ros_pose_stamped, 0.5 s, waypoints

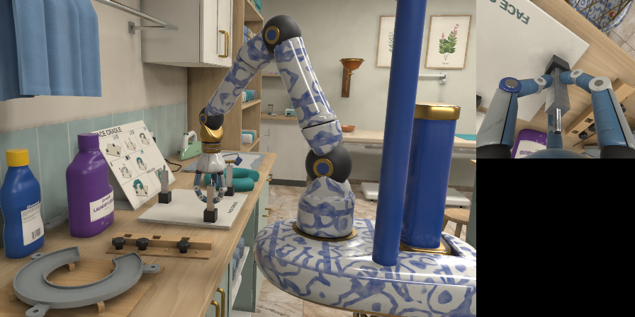R 396 -169 86, 0 -1 -100, -2 100 -1, 13, tips 0 -13 142, 15 6 144, -14 4 144. Base. Camera 121 964 452, 16 -97 -20, -98 -17 2
pose: {position: {x: 0.3962, y: -0.1687, z: 0.0857}, orientation: {x: -0.009, y: 1.000, z: -0.004, w: 0.001}}
gripper: {position: 0.0131}
thumb: {thumb_x: 0.0000, thumb_y: -0.0126, thumb_z: 0.1425}
index: {index_x: 0.0152, index_y: 0.0060, index_z: 0.1435}
middle: {middle_x: -0.0141, middle_y: 0.0040, middle_z: 0.1438}
base: {forward: 0.0000, left: 0.0000, turn_left: 0.000}

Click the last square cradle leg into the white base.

pose: {position: {x: 0.3957, y: -0.1684, z: 0.0892}, orientation: {x: -0.010, y: 1.000, z: -0.002, w: -0.002}}
gripper: {position: 0.0032}
thumb: {thumb_x: 0.0000, thumb_y: 0.0017, thumb_z: 0.1347}
index: {index_x: -0.0076, index_y: -0.0048, index_z: 0.1291}
middle: {middle_x: 0.0099, middle_y: -0.0060, middle_z: 0.1282}
base: {forward: 0.0000, left: 0.0001, turn_left: 0.000}
